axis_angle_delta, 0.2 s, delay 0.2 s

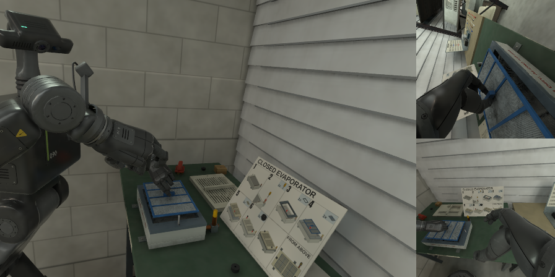R 369 -244 395, -11 63 -76, 98 18 1, 78, tips 15 0 124, 24 93 126, 7 94 125, -10 41 66, -21 39 60. L 399 139 117, 52 21 -83, -37 93 0, 1, tips 15 -35 124, 16 -57 126, 6 -45 63, -10 -43 56, -22 -42 51. Base. Camera 506 -767 609, 3 96 -27, 99 0 10

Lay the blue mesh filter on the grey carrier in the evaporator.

right position: 0.0 0.0 0.0; gripper: 7.8; thumb: 0.0 0.0 0.0; index: 0.0 0.0 0.0; middle: 0.0 0.0 0.0; ring: 0.0 0.0 0.0; little: -0.1 0.0 0.0
left position: 0.0 0.0 -1.1; rotation: -0.64 -0.67 -0.38 0.2; gripper: 0.0; thumb: 0.2 -1.0 -0.3; index: 0.2 1.1 -0.4; middle: 0.0 0.0 0.0; ring: 0.0 0.0 0.0; little: 0.1 0.1 0.0
base: 0.0 0.0 0.0
